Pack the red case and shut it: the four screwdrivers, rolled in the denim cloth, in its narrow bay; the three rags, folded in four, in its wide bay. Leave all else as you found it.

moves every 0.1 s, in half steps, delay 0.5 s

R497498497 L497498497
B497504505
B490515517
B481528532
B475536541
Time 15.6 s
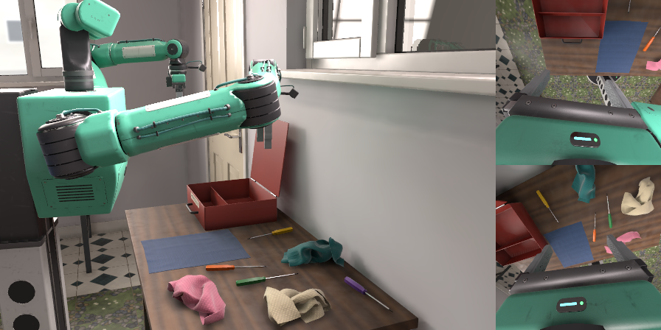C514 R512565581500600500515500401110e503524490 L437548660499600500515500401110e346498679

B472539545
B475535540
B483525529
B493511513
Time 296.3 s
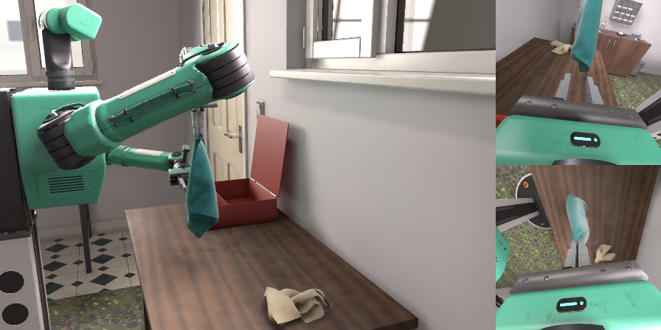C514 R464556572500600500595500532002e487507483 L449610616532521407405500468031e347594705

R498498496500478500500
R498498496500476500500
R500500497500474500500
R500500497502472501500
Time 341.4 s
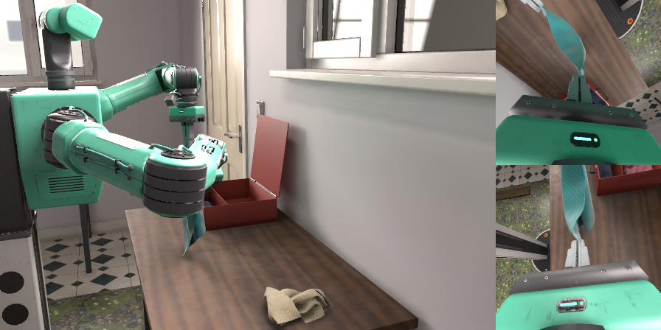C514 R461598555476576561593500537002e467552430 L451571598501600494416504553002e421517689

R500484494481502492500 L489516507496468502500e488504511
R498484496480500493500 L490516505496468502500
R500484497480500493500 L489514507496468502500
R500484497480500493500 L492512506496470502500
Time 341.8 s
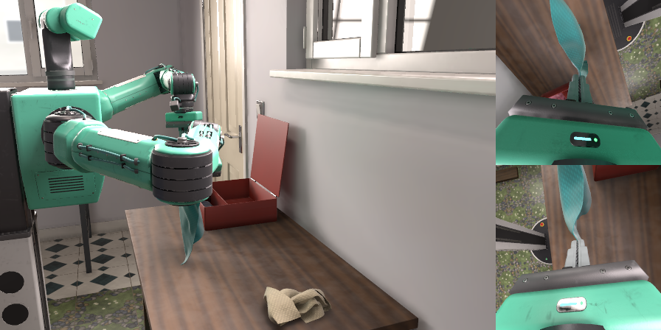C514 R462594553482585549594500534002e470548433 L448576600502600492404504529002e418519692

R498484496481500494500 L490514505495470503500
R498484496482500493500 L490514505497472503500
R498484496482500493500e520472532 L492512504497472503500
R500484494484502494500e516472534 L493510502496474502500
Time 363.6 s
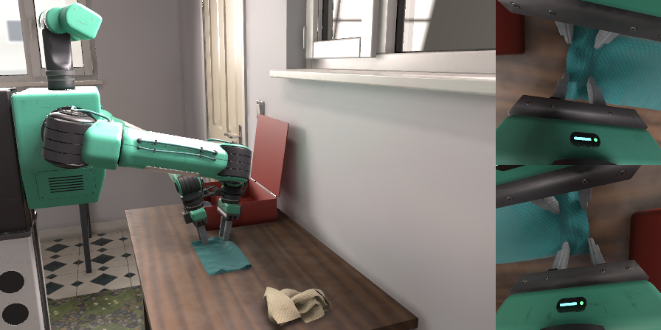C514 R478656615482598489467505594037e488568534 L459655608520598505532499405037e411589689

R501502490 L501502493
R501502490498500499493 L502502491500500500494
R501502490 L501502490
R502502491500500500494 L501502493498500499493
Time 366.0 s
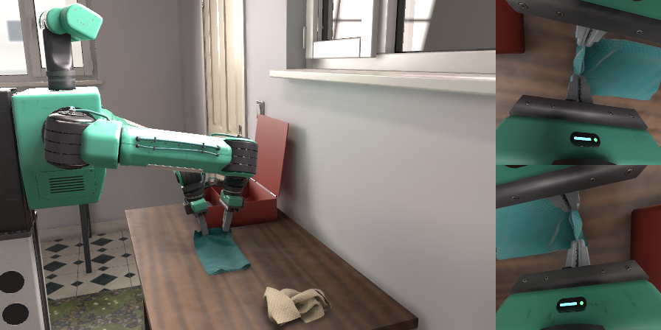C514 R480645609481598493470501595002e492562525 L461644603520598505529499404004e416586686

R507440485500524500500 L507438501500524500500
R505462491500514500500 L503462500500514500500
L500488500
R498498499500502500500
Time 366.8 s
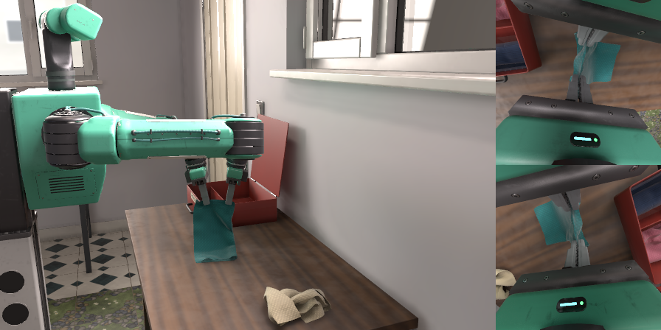C514 R483620605479598500498500600002e495548514 L463620604521598500502500400004e420569691

L498498499500500500500
hold
R501484496500506500500 L501484498500506500500
R503462490500516500500 L504462501500516500500
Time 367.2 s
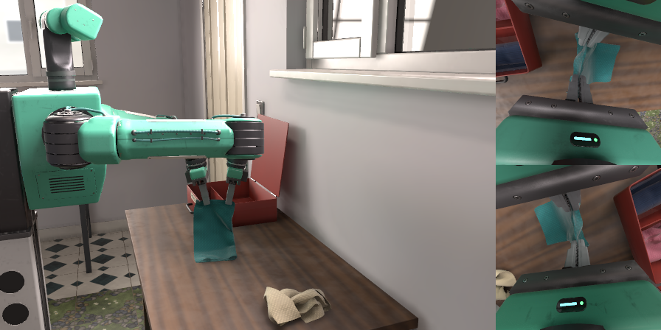C514 R483620605479598500499500600002e495548514 L463620604521598500502500400004e420569691

R505448488500522500500e503470481 L506448502500522500500e499484504
R506446490500524500500e501468483 L507446504500524500500e499466510
R508446491500526500500e500470484 L510446506500526500500
R508446491500526500500 L514444509500526500500
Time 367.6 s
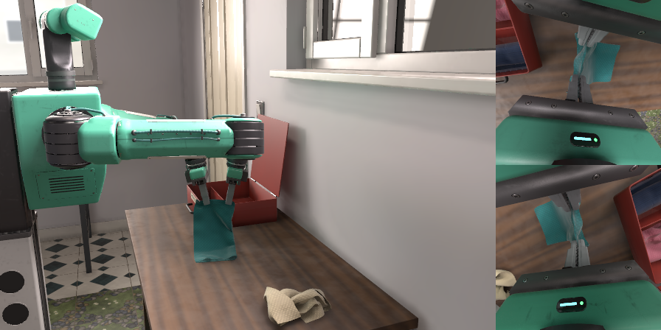C514 R483620605479598500500500600002e495548514 L463619604521598500501500400004e420569691

R509444492500526500500 L514444512500526500500
R511444496500526500500 L515444513500528500500
R510444501500528500500 L517442517501528498500
R510442506500528500500e497468497 L518440523501528498500
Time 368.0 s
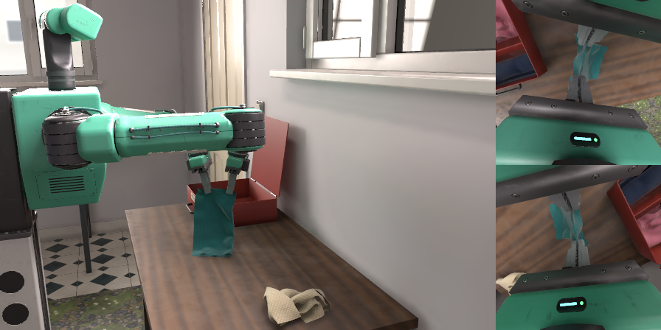C514 R485609603480598504516500599002e496542510 L465609606521598497484500401004e420564693

R511442512503528500500e496464502 L520442530501528498500
R512444520504530498500e495468506 L522442537503530497500
R513446524503532497500 L523446541504530498500
R514450527503530497500 L525450545504530498500
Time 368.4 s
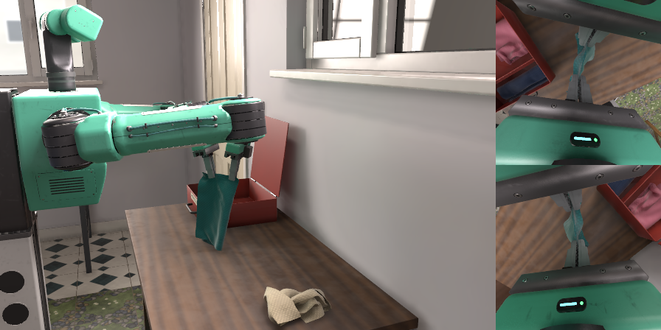C514 R487597602481598508536500593002e496535506 L469596608519598492463500407004e419556695

R516456534503530497500 L529456553504532495500
R515458544503532497500 L532458558504532495500
R517462554504532495500 L533462570504532495500
R520464564505532494500e492492528 L535464579505532494500e476486516
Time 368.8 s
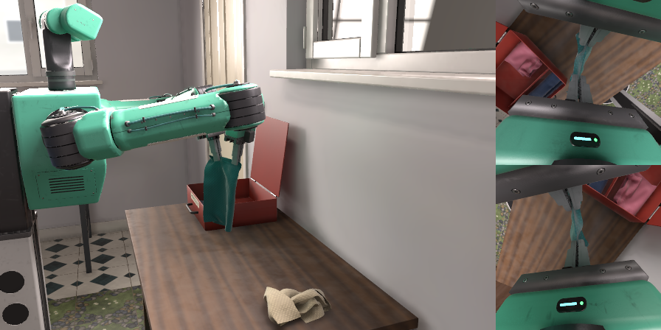C514 R490584606484598514557498582002e495528505 L474584616518598490443502418004e416549698

R520472569505530494500e485482561 L535472582505530494500e479488516
R523484572504528493500e479480574 L537482581505528494500e483496514
R523492575504526493500e478492576 L537490583505524491500e483504511
R524496580505524491500e476498582 L539494588506522490500e483504511
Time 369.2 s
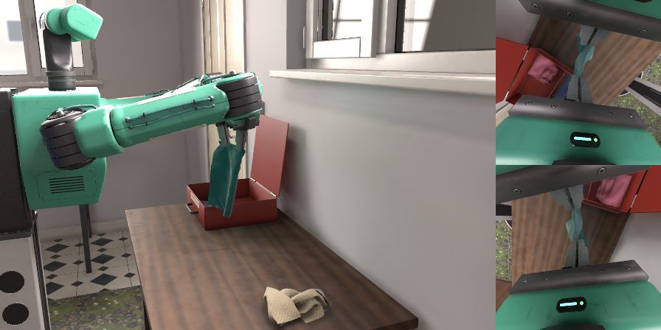C514 R494574615490598519575495566002e493522511 L481574628518598488425505434004e412546701

R525500579505520488500e473506585 L537500586506520490500e485506508
R528502579505518488500e469510586 L536500585505518491500e489506507
R528504569503512490500 L533502572505514491500e496508505
R530504554503506490500 L533504557505508488500e502506501
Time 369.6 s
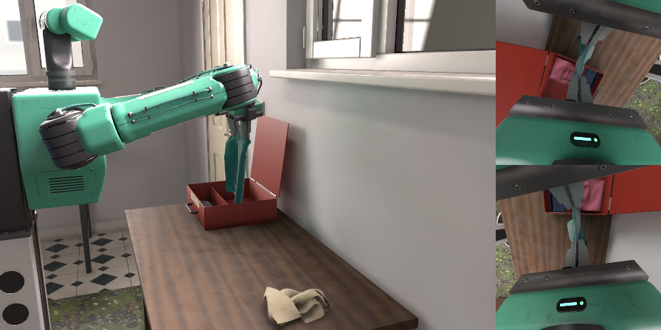C514 R499569631499597523587490547002e490518524 L490569647519597486413510453004e406543704

R532512540503504490500 L532510543503502490500e504506498
R531520531503502490500 L530516533504500493500
R529526525505500491500 L528524526504500493500
R526530519504498493500 L524530521504500493500
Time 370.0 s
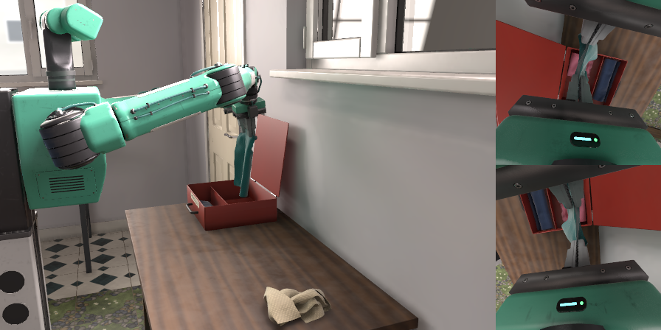C514 R505569649509596525593482534002e483518541 L498569667523596486407518466004e402544707

R524530515501498493500 L521530515504498493500
R520530507500500494500 L518526510
R516528503501500496500 L516526506501500496500
R516528500504500495500 L516526503
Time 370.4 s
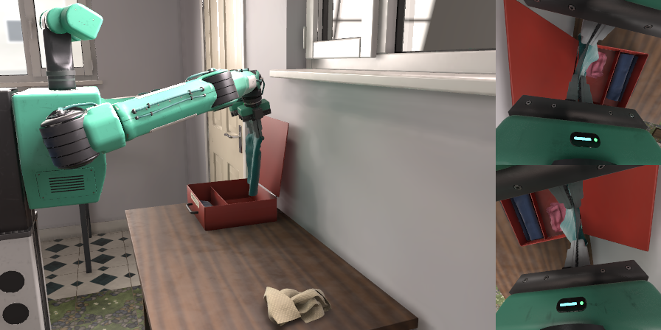C514 R512573659516595527592476530002e478521553 L505573677529595488408524469004e402546707

R513528500 L513526500503500497500
R510526501500500497500 L510526501503500497500
R504518498500500497500 L504518501
hold
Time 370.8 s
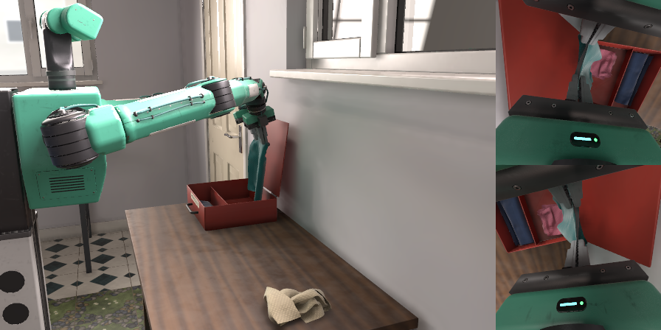C514 R517580663520594528591472531002e476527558 L510580680533594489409529469004e403549706

hold
hold
hold
hold
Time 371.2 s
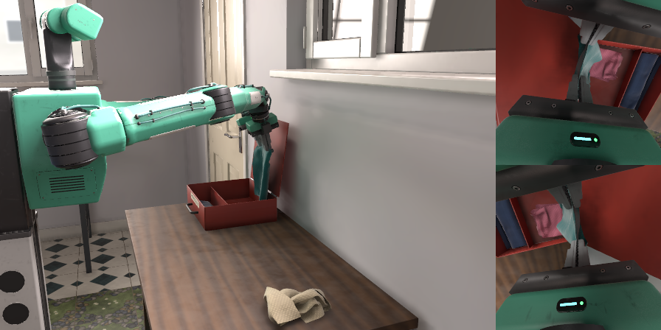C514 R520587664522593529590470531002e476532560 L513586681535593490410531469004e404552706

R495498493
R496498492
hold
hold
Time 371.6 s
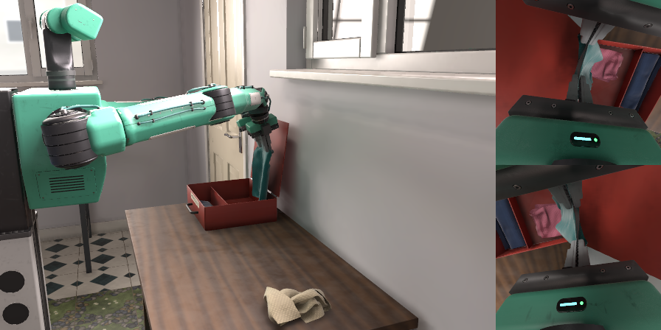C514 R520587664522593529590469530002e476532560 L513586681535593490410531469004e404553706

hold
hold
hold
hold
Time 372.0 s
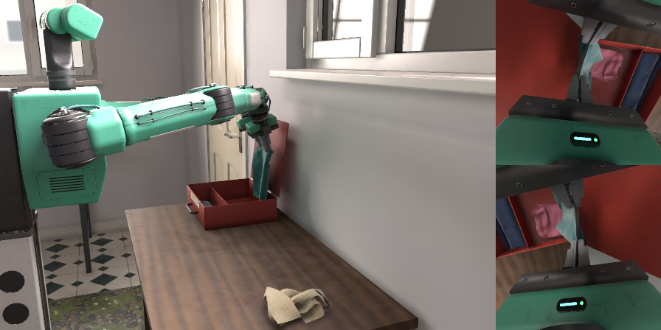C514 R520587663522593529590469530002e476532559 L513586681535593490410531469004e404553706

hold
hold
hold
hold
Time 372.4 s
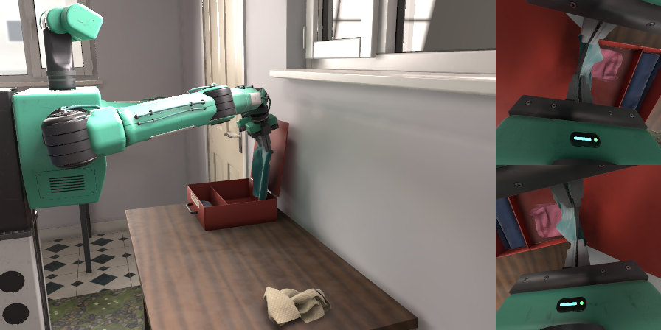C514 R520587663522593529590469530002e476532559 L513586681535593490410531469004e404553706

hold
hold
hold
hold
R500496494500498500500 L498498499501498498500
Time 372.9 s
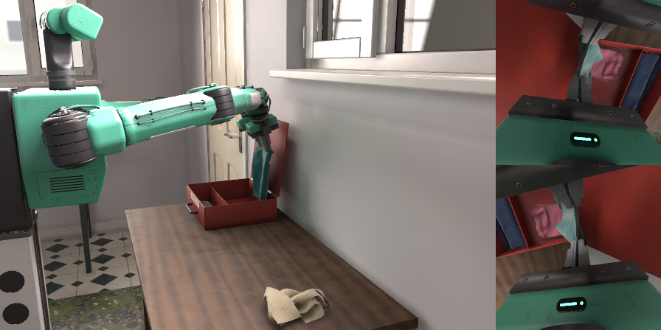C514 R520587663522593529590469530002e476532559 L513586681535593490410531469004e404553706

R505496497500492497500 L500498500503492497500
R511498499502488494500 L500500500502486494500
R510500501502486494500 L500504500502484494500
R508500499502484494500e498508509 L500506497503486497500
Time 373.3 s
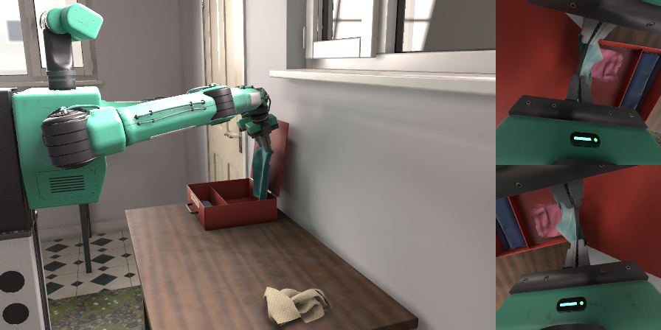C514 R520587663522593529590469530002e476532559 L513586681535593490410531469004e404553706

R507502498501486496500 L500506497503486497500
R504502498501490498500 L498506496503488497500
R500504497501492498500 L497508497
R498506496 L497512497500496500500
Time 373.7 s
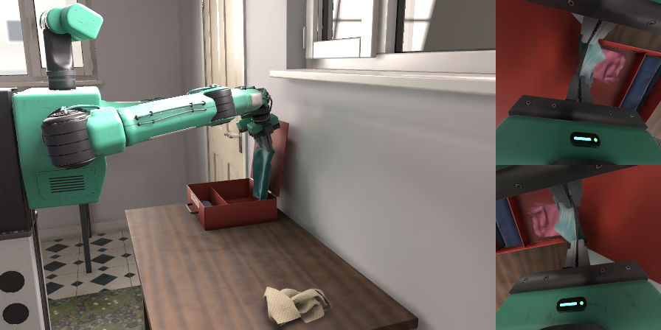C514 R522587664522592532587467536002e476532559 L514587681539592493413534463004e403553706

R495514493499498502500 L494518495499498502500e504502498
R491522492499500504500 L490524494499500504500
R482524490498502506500 L484526494498500506500
R476522488495502509500 L479526490495502509500
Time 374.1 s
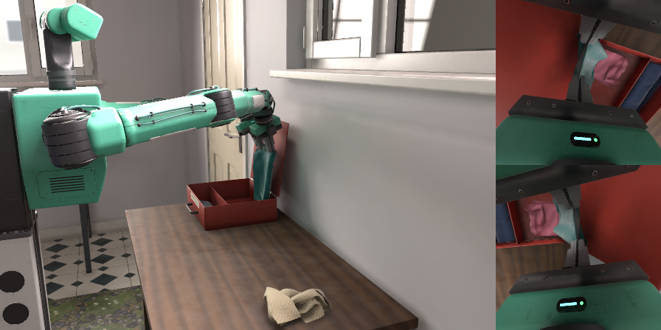C514 R523588665521592534583465544002e477534559 L514589681541591498418536456004e402554706

R465522483494506510500 L469522487495506512500
R454522480494508513500 L459520486494508513500
R450522479493508515500e503506497 L455522483493510515500
R448522477493510515500e503502497 L455524483493510515500
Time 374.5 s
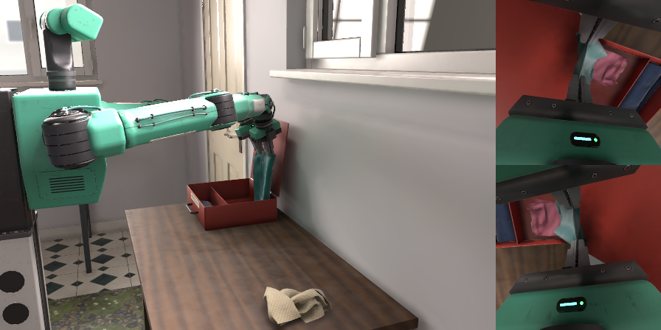C514 R522592664519592534583467545002e477536558 L512594680539592497417533455004e402555707

R450520479493510515500 L455524485494508516500
R450522479493508518500 L455522485494508516500
R451524480494508516500 L458524485496508515500
R456526481495506512500 L459528486497508513500
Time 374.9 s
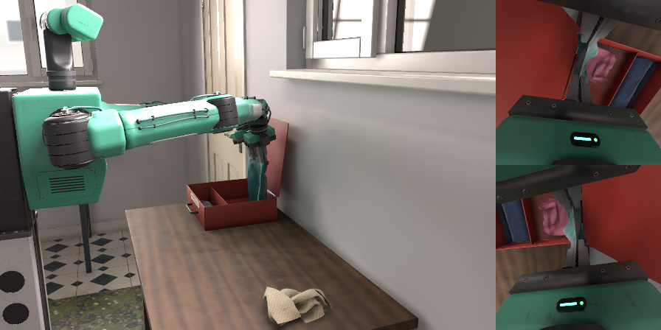C514 R514598661512595529587476542002e479538557 L505600678530595491413524458004e399557708

R456530481495506512500 L459530486495506512500
R457534482497504510500e503516500 L461532488497504510500
R462534483496504507500 L463536487498504509500
R468534486498504506500 L468536489499504507500
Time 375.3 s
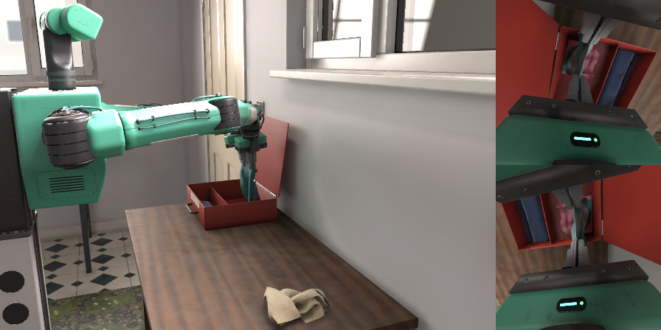C514 R503603658502597524592489537002e480538554 L496605675518597485408512463004e396559709

R473536488 L474536491
R479534490499500502500 L481534492e490508502
R484530491 L484534494
R485530493 L487532497
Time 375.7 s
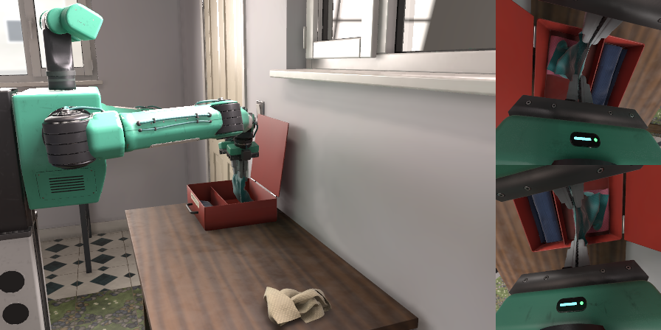C514 R494611654496598521594497533002e482541552 L487613672510598481406503467003e393561710

R491530492 L490530497
R495526493 L493526496
R497514495 L497516497
R498504496 L498504499
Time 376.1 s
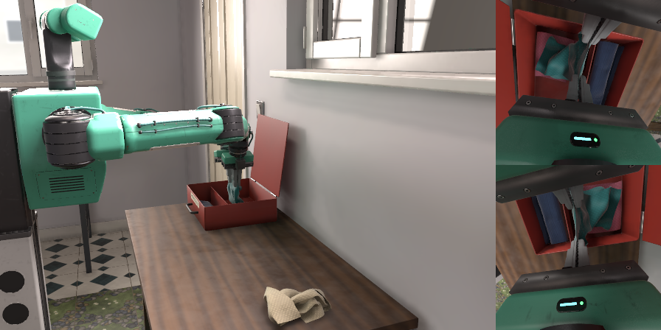C514 R489619653494598520595500532002e482545551 L482621670507598480405500468003e390564710

hold
hold
hold
hold
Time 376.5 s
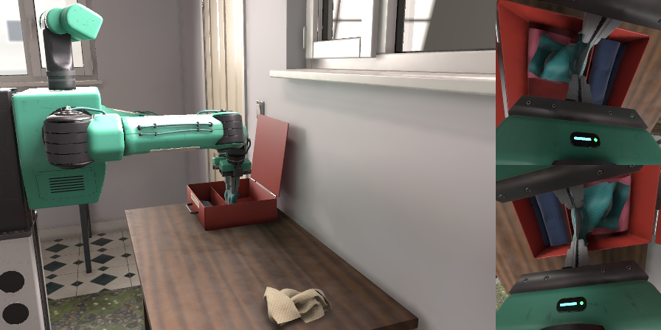C514 R487625652494598520595500532002e483549551 L480627669507598480405500468003e388566711

R504480498501496498500 L504480501501504498500
R510464498504492498500e503484497 L507462504501508496500
R513454498505490497500e504480495 L510454503500510494500
R516452500505488494500e503482497 L515452504499510492500
R520450501505488494500e501480496 L519448508499512492500
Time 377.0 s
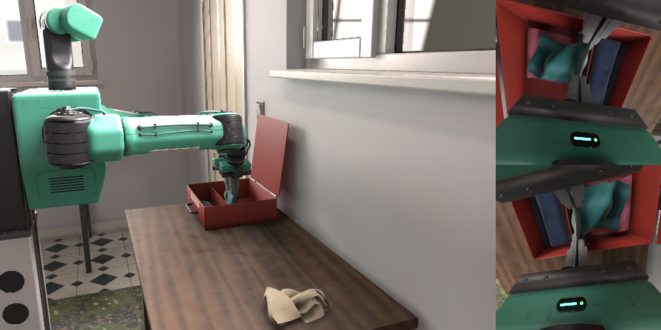C514 R487626652494598520595500532002e482549551 L480628669507598480405500468003e388567710

R524446502506488492500e501476498 L522446511501512490500
R529442503508488491500 L527444512502512488500
R533440504506488490500 L531440513502512488500
R542436506505490488500 L538436514503508487500
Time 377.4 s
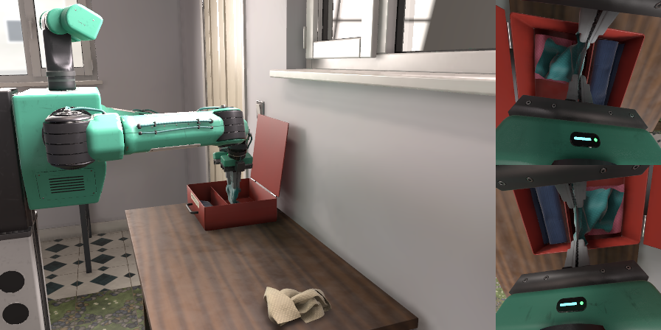C514 R489619653494597523593497537002e483546549 L482621670509597479404503474003e388565711

R546438507506494487500 L544438516504504485500
R548444509506496487500 L545444517504502485500
R549450510503498487500 L545452517506500487500e526482491
R545460509503500487500 L543460518506498490500e526478491
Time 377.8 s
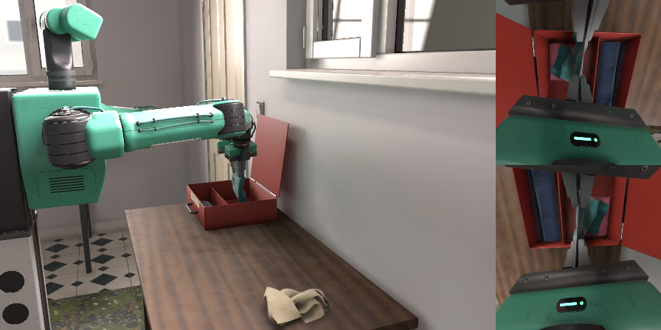C514 R494607654498596527588489545002e484541548 L488609672515596477402511483003e389561711

R543466511503500487500 L540466518506498490500e527486489
R543470508502498488500 L538472517505496488500
R542474506503496490500 L537476515505496488500
R538480508503496490500e486500520 L532482514506496490500
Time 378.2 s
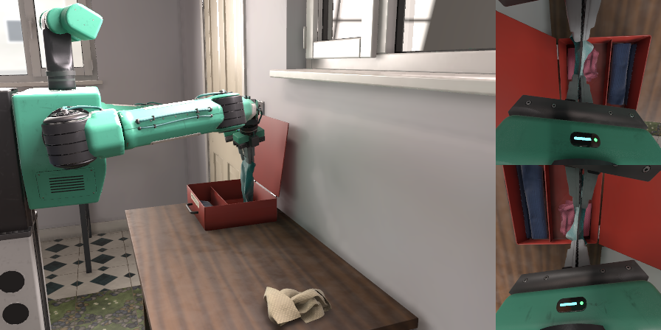C514 R504596658505595531585480548002e483536548 L497597675523595478403521487003e394558710

R535486506503496490500e488500521 L529486512505496491500
R521490500 L518490507504496495500
L505494504
R501496493500500497500
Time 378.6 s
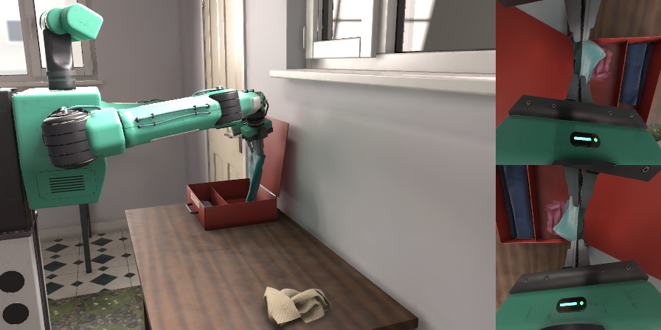C514 R513589661512593534583472549002e481533552 L507591679531593481405529486003e398555708

hold
hold
hold
hold
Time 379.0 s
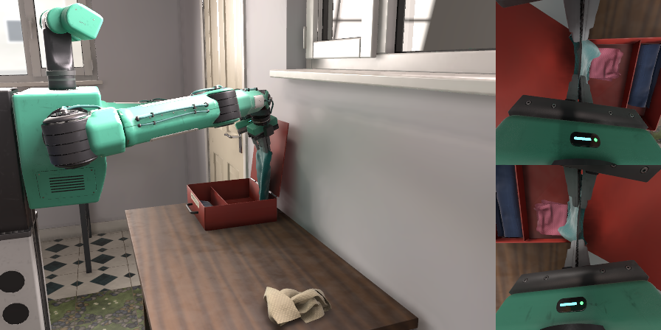C514 R519587663516592536580467550002e479533555 L512589681536592484407533484003e401554707

hold
hold
hold
hold
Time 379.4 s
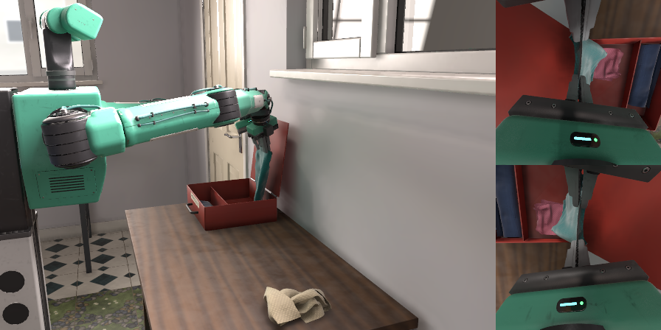C514 R519587663516592536580466550002e480533554 L512589681536592484407534484003e401554707

hold
hold
hold
hold
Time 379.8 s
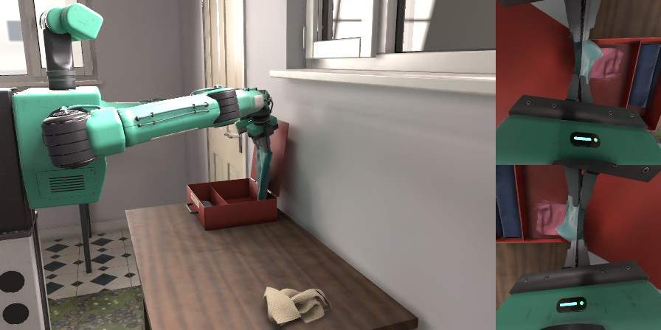C514 R519587663516592536580466550002e480533554 L512589681536592484407533484003e401554707

hold
hold
hold
hold
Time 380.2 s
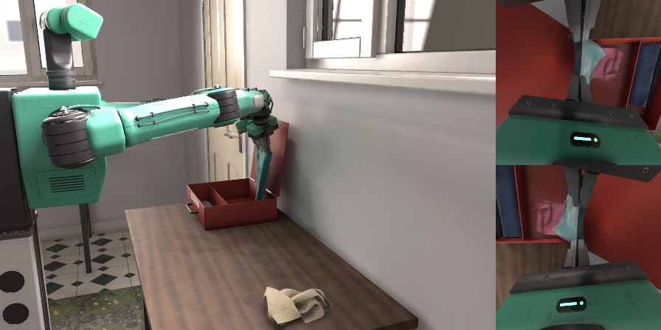C514 R519587663516592536580466550002e480533554 L512589681536592484407533484003e401554707

hold
hold
hold
hold
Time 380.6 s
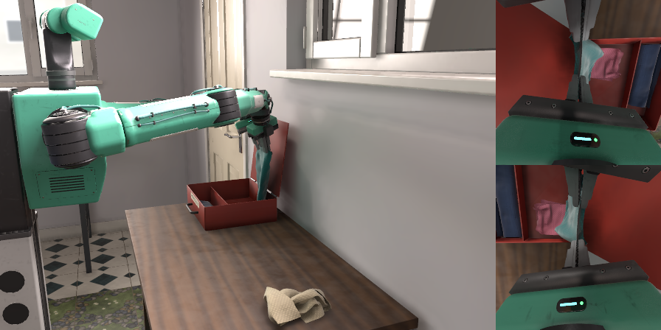C514 R519587663516592536580466550002e480533554 L512589681536592484407533484003e401554707

R510496498502488494500 L500498503504486493500
R520496501506474487500 L500498503508474488500
R521498502507470485500 L500498500509470486500
R520498501507472485500 L501498498509470486500
